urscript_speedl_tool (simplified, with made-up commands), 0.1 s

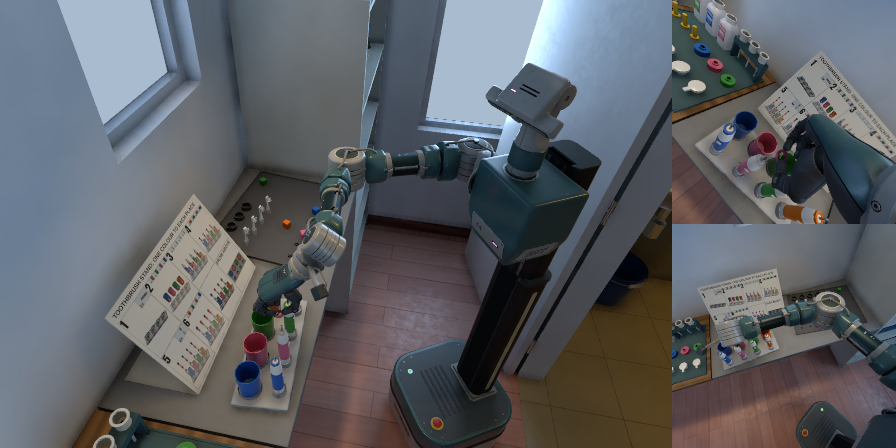R -111 811 599, 0 100 0, -99 0 -13, 7, tips 18 31 107, 18 61 108, 7 44 67, -10 42 60, -22 40 54. Base. Camera 1002, 2 66 75, 100 -2 0

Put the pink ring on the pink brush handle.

speedl(in_tool([0.034, -0.014, 0.032, 0.00, 0.00, 0.00]), a=5)
rq_move(244)
set_thumb([0.000, 0.000, 0.000])
set_index([0.000, 0.000, 0.000])
set_middle([0.000, 0.000, 0.000])
set_ring([0.000, 0.000, 0.000])
set_little([0.000, 0.000, 0.000])
set_base([0.000, 0.000, 0.00])
